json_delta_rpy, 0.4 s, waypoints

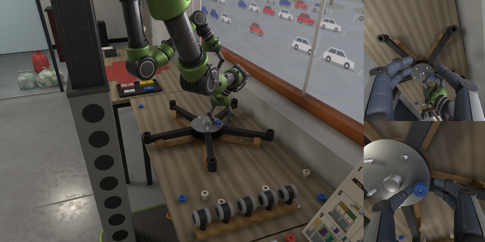R 417 114 97, 0 -3 -100, 95 -32 1, 39, tips 0 -29 145, 12 27 146, -12 27 147. L 448 300 292, 0 0 -100, 86 -51 0, 47, tips 0 32 146, 12 -31 146, -12 -32 146. Base. Camera -81 -875 740, 26 83 -50, 95 -32 -3

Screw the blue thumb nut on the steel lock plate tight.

{"right": {"position": {"x": 34.3, "y": 2.9, "z": 0.1}, "rotation": {"roll": 0.0, "pitch": -0.1, "yaw": 0.0}, "grip": 0.29, "thumb": {"thumb_x": 0.0, "thumb_y": 1.7, "thumb_z": 0.2}, "index": {"index_x": 0.0, "index_y": -0.4, "index_z": 0.0}, "middle": {"middle_x": 0.0, "middle_y": 0.4, "middle_z": 0.1}}, "left": {"position": {"x": 0.2, "y": 0.2, "z": -0.1}, "rotation": {"roll": 0.0, "pitch": 0.1, "yaw": 0.0}, "thumb": {"thumb_x": 0.0, "thumb_y": -0.3, "thumb_z": 0.0}, "index": {"index_x": 0.0, "index_y": -0.1, "index_z": -0.1}, "middle": {"middle_x": 0.0, "middle_y": -0.5, "middle_z": 0.0}}, "base": {"forward": -0.1, "left": -0.1, "turn_left": 0.0}}
